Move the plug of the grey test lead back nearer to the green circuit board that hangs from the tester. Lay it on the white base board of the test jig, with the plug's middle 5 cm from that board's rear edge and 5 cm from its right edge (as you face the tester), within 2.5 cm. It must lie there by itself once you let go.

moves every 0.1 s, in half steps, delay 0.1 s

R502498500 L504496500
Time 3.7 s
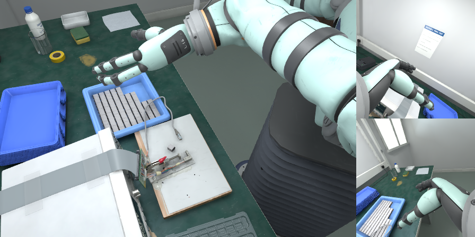C551 R524619443426554460460513591081t513490603i518589604m503590605e599627495 L478564334419539544545493589081t513510603i518411604m503411605e559547271

Lm500501500
Li498500500m500516499
L502498500i496500500m500537488
Li496500500m501547468
Li497500500m502536463
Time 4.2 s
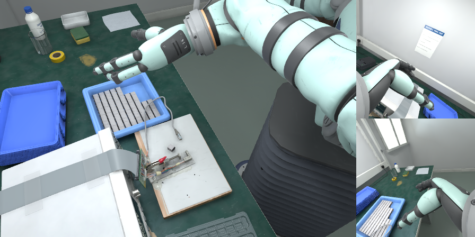C551 R524620443426554460460513591081t513490603i518589604m503590605e599627495 L478564334419539544545493589073t513510603i515411604m503437600e559547272

Lm501517472
hold
Lm500502494
Lm500500496
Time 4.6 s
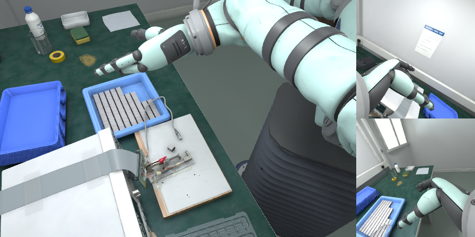C551 R524620443426554460460513591081t513490603i518589604m503590605e599627495 L478564334419539544545493589060t513510603i513411604m505464566e559547272

Le508490506
Le523474515
Le531462523
L506498498500502500500t500496501i500503501e531470519
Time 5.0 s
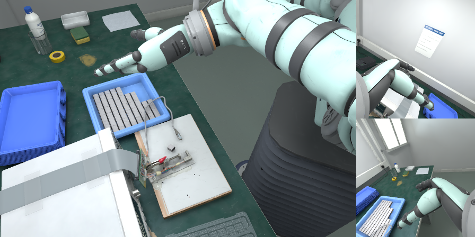C551 R524620443426554460460513591081t513490603i518589604m503590605e599627495 L478564334419539544545493589061t513511603i513411604m505463563e561544273

L506504492502506500500t500491501i500509501e516500493
L505512486504512498500t500489501i500511501
L505520482504520496500t500487500i500512500
R502496498 L505530482504526494500t500488500i500512500
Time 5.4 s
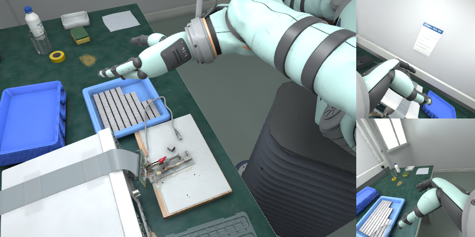C551 R524620443426554460460514591081t513490603i518589604m503590605e599627495 L479566332423539550551491586046t513501605i513421605m505463563e565544271

L507536484506530492500t500488500i500513500
L511540484508532492500t500486500i500513500
L513542483508534492500t500488500i500512500
L511542484508534492500t500491500i500505500
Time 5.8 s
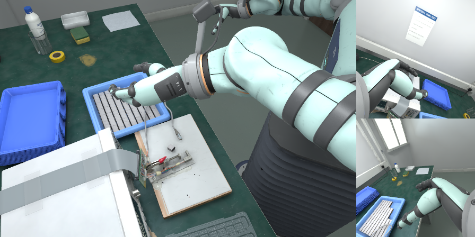C551 R524619443426554460460513591081t513490603i518589604m503590605e599627495 L480575329439540569569484570023t513486605i513437605m505463563e572553262

L509546484510532494500t500499500i500505500
L507550486510532494500t500497500
L508552490508534492500t500496499i500506499
L510552494510534494500t500500499i499500500
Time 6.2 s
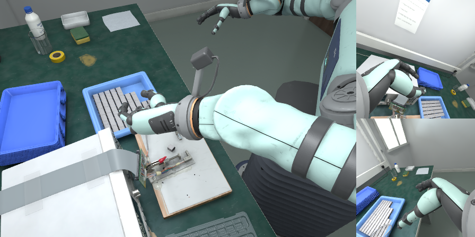C551 R524619443426554460460513591081t513490603i518589604m503590605e599627495 L483586327461537584583475549015t513481605i513442605m505463562e580554260

L510554496512532495500t500496499i500504499
L510562504510532494500t501488497i501512497m500500498
L515576517510532494500t500500501i500499501m501500500
L519582531508530496500i499496501
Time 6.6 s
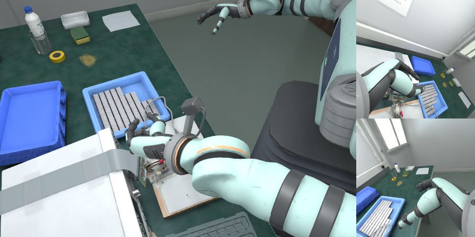C551 R524619443426554460460513591081t513490603i518589604m503590605e599627495 L485600327485531594591468525004t513473603i514450604m505463561e577564255

L524578549506524498500t499506502m500500501
L529572563502516500500
L531566569498508500500t500501500
L533562573496502502500i500499500
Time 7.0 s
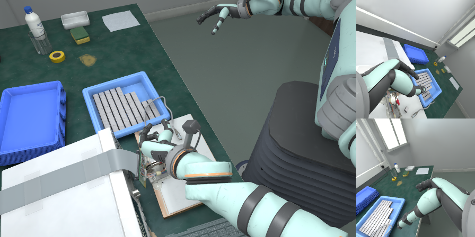C551 R524619443426554460460513591081t513490603i518589604m503590605e599627495 L490617338499527596594467510012t513478605i513444605m505463562e568574254

L533560573494498504500
L531566571490494504500
L529572561484490509500
L528574551478486511500
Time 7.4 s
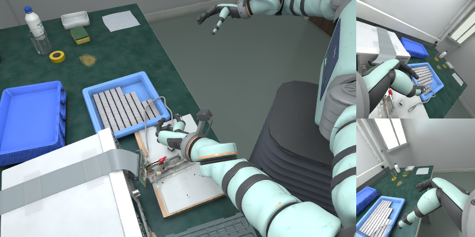C551 R524619443426554460460513591081t513490603i518589604m503590605e599627495 L496629352497531595594469513013t513478605i513443605m505463562e551572260

L526572537474484511500
L523570525470484511500e418540556
L523564519471486513500
L521558517471486513500
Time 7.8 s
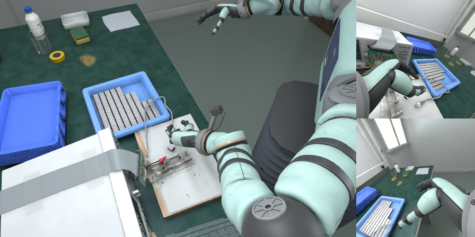C551 R524619443426554460460513591081t513490603i518589604m503590605e599627495 L501647361485547587594480527013t513479605i513443605m505463562e532581270

L521548515472488509500
L519538515476490507500
L517526513482494507500
L512518509486496505500
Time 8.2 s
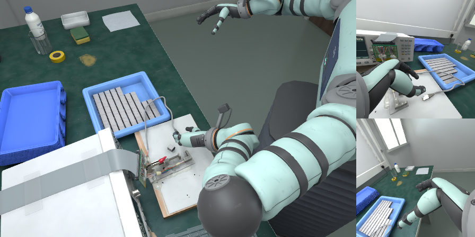C551 R524619443426554460460513591081t513490603i518589604m503590605e599627495 L505660364473563573592495539013t513479605i513443605m505463562e520592283

L510512508490496504500
L508508506494498502500
hold
L502498502498500500500
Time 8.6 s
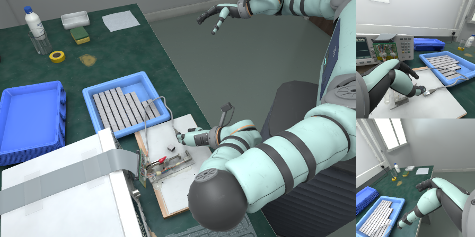C551 R524619443426554460460513591081t513490603i518589604m503590605e599627495 L507663366470567568591499540013t513479605i513443605m505463562e517598288

L502498500
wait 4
L502496500
L504494500
L504494500
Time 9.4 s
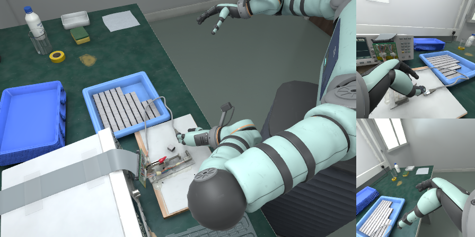C551 R524619443426554460460513591081t513490603i518589604m503590605e599627495 L507663366470567568591500540013t513479605i513443605m505463562e517598288

hold
hold
L498506506500498500500
L495518514
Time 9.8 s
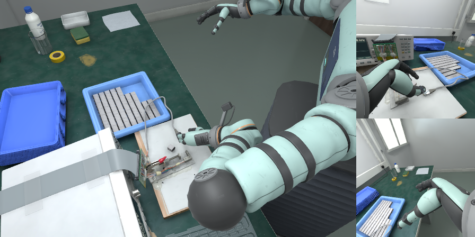C551 R524619443426554460460513591081t513490603i518589604m503590605e599627495 L507663366470567568591500541013t513479605i513443605m505463562e517598288

L491528522500498500500
L489536526500498502500
L489540526500498502500
L489538524500498500500
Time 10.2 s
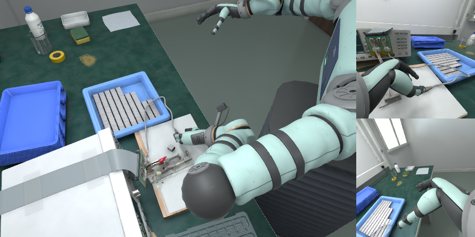C551 R524619443426554460460514591081t513490603i518589604m503590605e599627495 L504671371468567567591500542013t513479605i513443605m505463562e515604294

L491534520500498500500
L495528516
L498520510
L498512506t500497500i500503500
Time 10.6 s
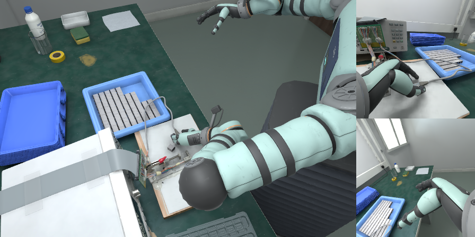C551 R524619443426554460460514591081t513490603i518589604m503590605e599627495 L502678375468567567590500543013t513479605i513443605m505463562e514610300

L500504502t500495500i500505500
L502500500
L500500500t499495500i500505500
Lt499495500i500506500
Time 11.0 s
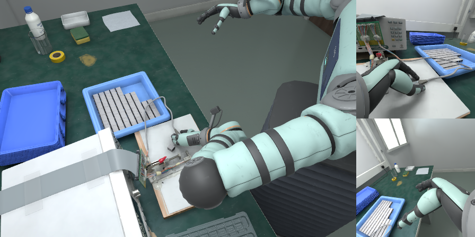C551 R524619443426554460460513591081t513490603i518589604m503590605e599627495 L502679376468567567590501543007t514475605i513446606m505463562e514612301

Lt499495500
Lt499495500i501507500
Lt499494500i501507500
Lt499497499i500504499
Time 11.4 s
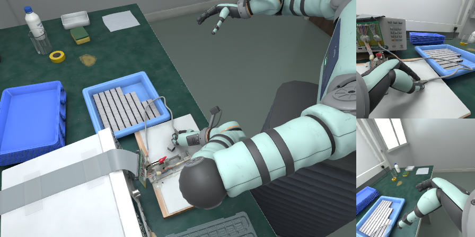C551 R524619443426554460460513591081t513490603i518589604m503590605e599627495 L501679376467567567590501543001t514471605i513451607m505463562e514612301

Lt499493498i501507497m500500499
L502498500t500490496i502511495m500500497
L502490500t500488496i502511495
L502482500t500487495m500500497
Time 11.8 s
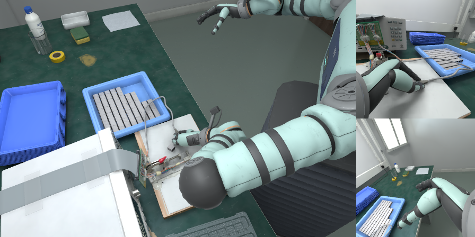C551 R524619443426554460460514591081t513490603i518589604m503590605e599627495 L501679376468567567590500543000t514470605i514453606m505463561e514612301

L500472500t500491497i501508497m500500497
L496470498t500495498i501505498
L496478498i501506498m500500497
hold
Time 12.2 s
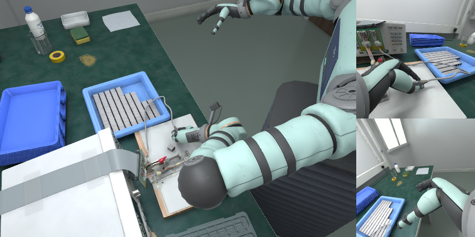C551 R524619443426554460460513591081t513490603i518589604m503590605e599627495 L501674376468567567590500543000t513470605i513452606m505463557e513608300

hold
hold
L490490494
L474482489
L457480486500498500500
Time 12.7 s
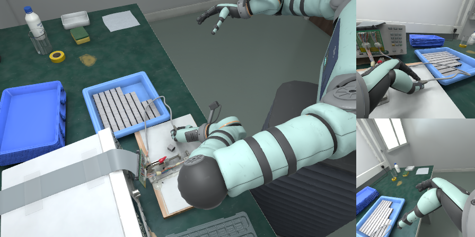C551 R524619443426554460460514591081t513490603i518589604m503590605e599627495 L499673375468567567590500543000t513470604i513452606m505463556e513607299

L445486482
L441502480
L445518482
L461528488t501494498
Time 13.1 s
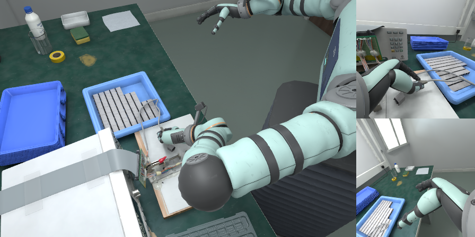C551 R524619443426554460460513591081t513490603i518589604m503590605e599627495 L488672372467567567590500544000t513470604i513452606m505463556e513600296

L480532493t501493498i501507498
L494522496500498500500t501494498i501506498
L500512498t500496499i500504499
L502506498t500499500i500501500
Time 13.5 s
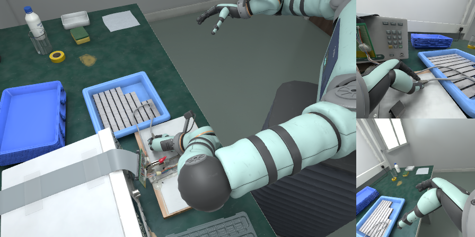C551 R524619443426554460460514591081t513490603i518589604m503590605e599627495 L482678370467567567590500544000t514470604i513452606m505463556e513602297

L502502500t500501500i500499500
Lt500501500i500499500
Lt500502500i500498500
Lt500503500i500497500
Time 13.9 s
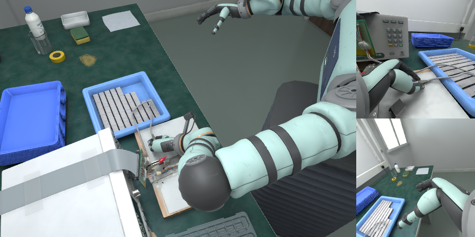C551 R524619443426554460460513591081t513490603i518589604m503590605e599627495 L482679370467567566590500544002t514471605i514451606m505463556e513603297

Lt499506500i499492500m500500501
Lt499507500i499491500m500500502
Lt498507500i498491500
Lt498506500m500500502
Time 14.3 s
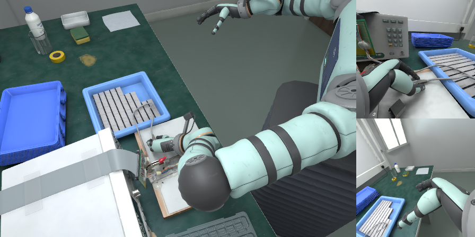C551 R524619443426554460460514591081t513490603i518589604m503590605e599627495 L482680370467567566590500544007t514475604i513447605m505463556e513603297

Li499495500m500500502
Lt498503500
L502498500t498501500i499497500m500500504
L504492498t498504500i499495500m500501503
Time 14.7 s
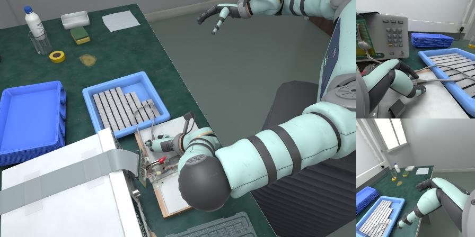C551 R524619443426554460460513591081t513490603i518589604m503590605e599627495 L482679370467567566590500544014t513480604i513442605m505463559e513603297

L506480496t499510501i500490501m500500502
L508464494t500513500i500488500m500500501e500472492
L512448491
L518430491
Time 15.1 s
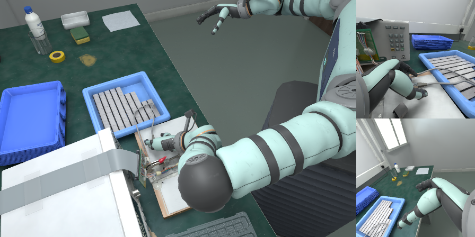C551 R524619443426554460460514591081t513490603i518589604m503590605e599627495 L483674369467567566590500544029t512489605i512431605m505464562e514600296

L522418491
L528416491
L530418491
L526432493
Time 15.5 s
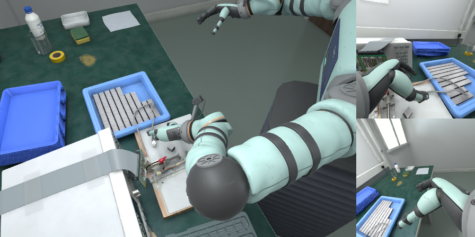C551 R524619443426554460460513591081t513490603i518589604m503590605e599627495 L488657367467567566590500545034t512493604i512429605m505464562e516589289

L520448497
L514466499
L508480500
hold
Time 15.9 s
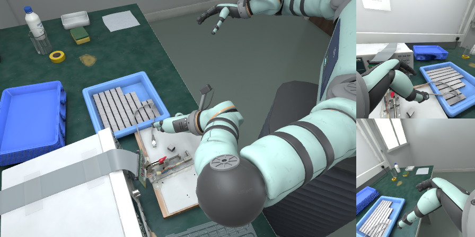C551 R524619443426554460460513591081t513490603i518589604m503590605e599627495 L492648366467567566590500545034t512493604i512428605m505464562e519583285

L502496500
hold
hold
hold
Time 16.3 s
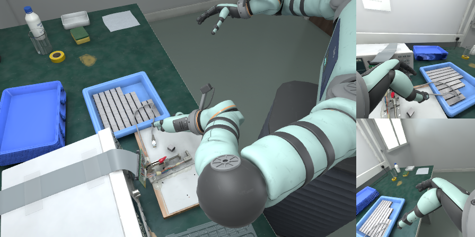C551 R524619443426554460460514591081t513490603i518589604m503590605e599627495 L492647366467567566590500544034t512493604i512428605m505464562e520582285

hold
hold
hold
hold
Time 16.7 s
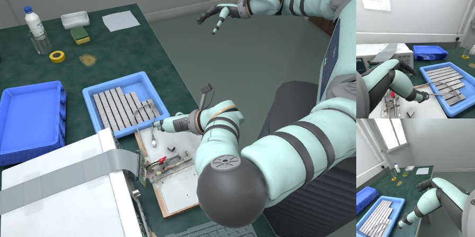C551 R524619443426554460460513591081t513490603i518589604m503590605e599627495 L492647366467567566590500545034t512493604i512428605m505464562e520582285

done
